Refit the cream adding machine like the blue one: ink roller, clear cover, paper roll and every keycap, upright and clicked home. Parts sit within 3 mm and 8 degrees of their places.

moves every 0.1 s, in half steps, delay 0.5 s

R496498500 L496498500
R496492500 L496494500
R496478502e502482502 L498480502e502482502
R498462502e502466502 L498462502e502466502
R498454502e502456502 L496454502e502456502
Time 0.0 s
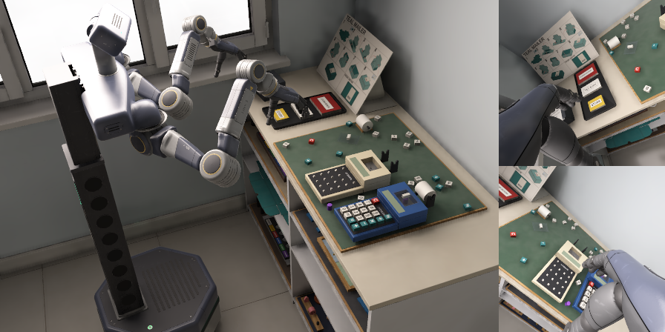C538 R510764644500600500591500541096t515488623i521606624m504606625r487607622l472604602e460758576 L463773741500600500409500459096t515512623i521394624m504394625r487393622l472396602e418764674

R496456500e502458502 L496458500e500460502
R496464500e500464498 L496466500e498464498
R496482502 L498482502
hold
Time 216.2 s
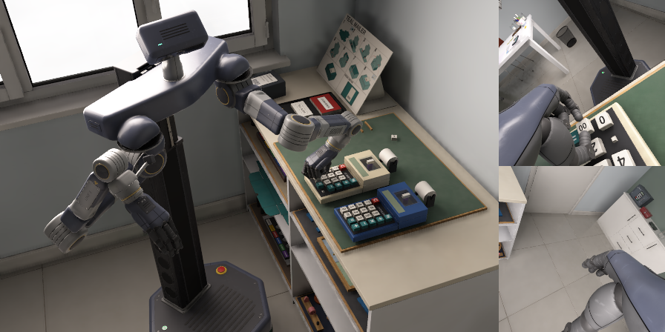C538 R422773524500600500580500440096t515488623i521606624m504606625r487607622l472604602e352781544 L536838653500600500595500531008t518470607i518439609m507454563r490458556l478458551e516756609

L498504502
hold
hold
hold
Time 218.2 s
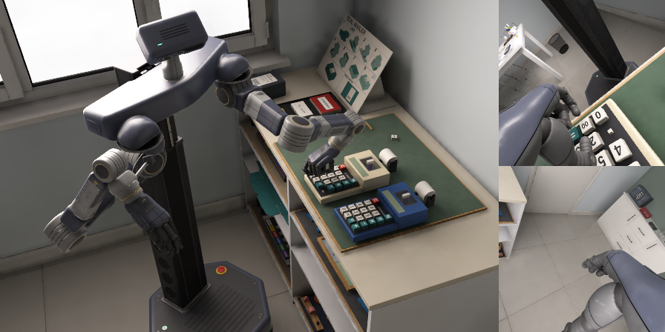C538 R422773524500600500580500440096t515488623i521606624m504606625r487607622l472604602e352781544 L539835656500600500598500520021t517478607i517429608m507455569r490460561l478460555e516756609

L585500572500562498500e528522541
L583500572502562498500e528516541
L583500572500562498500e528510543
L585500572500562498500e526512545
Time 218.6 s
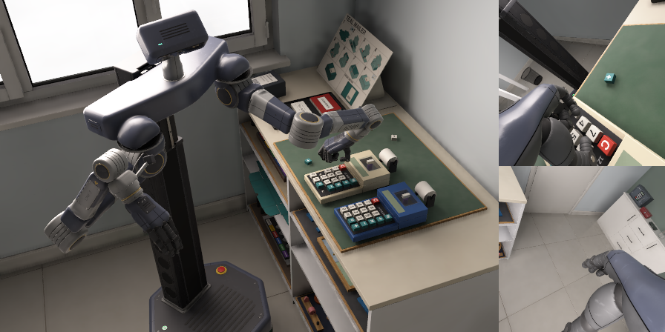C538 R422773524500600500580500440096t515488623i521606624m504606625r487607622l472604602e352781544 L556832670500600499598500479020t517478607i517429608m507456573r490460566l479461559e524759617

L585500572500562496500e524512545
L585502572500562496500e522510547
L585508572502562498500e524508555
L585518572502562498500
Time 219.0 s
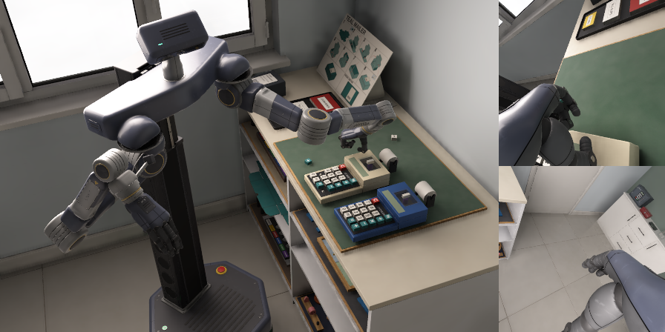C538 R422773524500600500580500440096t515488623i521606624m504606625r487607622l472604602e352781544 L574832686499600499578500437020t517478607i517429608m507456574r490460566l478461559e531762626

L585532572500562496500
L581542571498560496500
L569544559500550496500
L554540548500540496500
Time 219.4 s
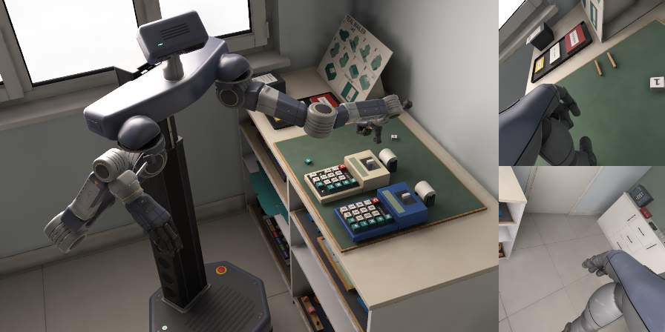C538 R422773524500600500580500440096t515488623i521606624m504606625r487607622l472604602e351781544 L593833701499600499541500409020t517478607i517429608m507456574r490460566l478461559e537765637

L535526528500526496500
L517512513500512496500
L506504504500504498500
hold
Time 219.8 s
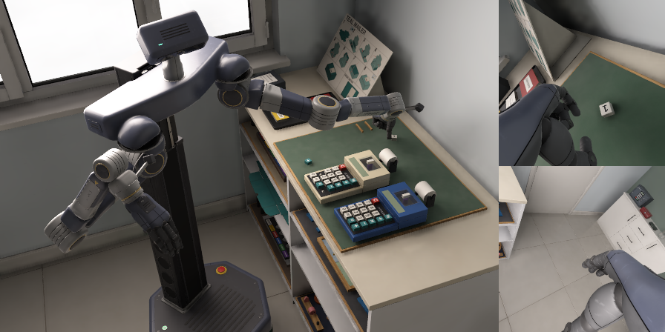C538 R422773524500600500580500440096t515488623i521606624m504606625r487607622l472604602e351781544 L611840717499600500497500400020t517478607i517429608m507456574r490460566l478461559e541769653

hold
L498498500
Lt501496500i501504500
L500506498t501495500i501505500
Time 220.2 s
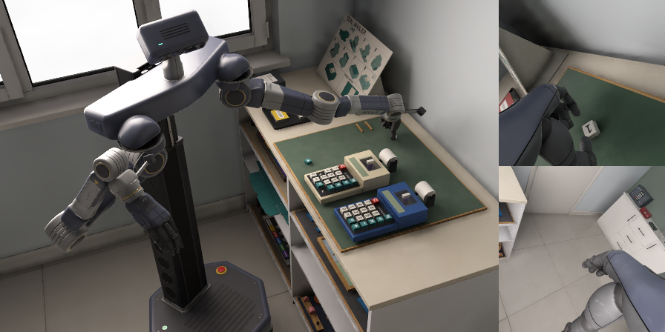C538 R422773524500600500580500440096t515488623i521606624m504606625r487607622l472604602e351781544 L617845722500600500481500402020t517478607i517429608m507456574r490460566l478461559e542772666

L502514496i501505500
L500516496t500497500i500505500
L498512498i500505500
Lt500498500i500505500
Lt500498500i500505500
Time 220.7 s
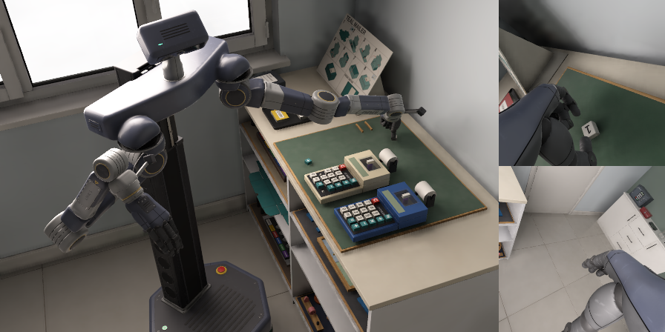C538 R422773524500600500580500440096t515488623i521606624m504606625r487607622l472604602e352781544 L618845722500600500481500402019t517477607i517429608m507456574r490460566l478461559e542772667

Lt500497500i500505500
Lt500500499i500501499
Lt501497498i501503498m500500499r500500499l501500499
Lm500500497r500500497l501499498
